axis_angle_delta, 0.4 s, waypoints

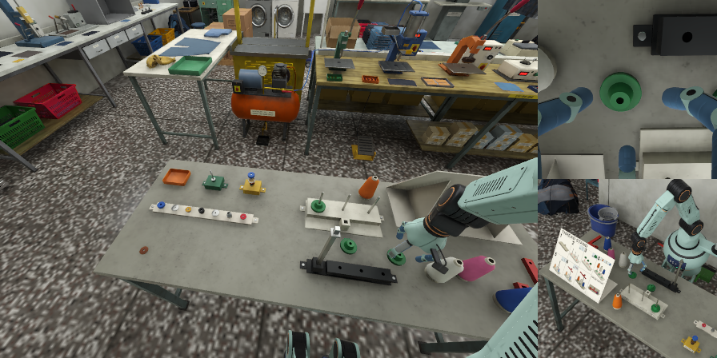R 350 -159 873, 1 1 -100, 50 87 1, 72, tips 0 -44 147, 38 22 146, -38 22 146. Base. Camera 52 221 1483, 65 10 -76, 15 -99 0

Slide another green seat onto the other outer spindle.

position: 0.1 -0.8 -1.1; rotation: -0.74 -0.31 0.59 0.8; gripper: 7.2; thumb: 0.0 0.0 0.0; index: 0.0 0.0 0.0; middle: 0.0 0.0 0.0
base: 0.0 0.0 0.0
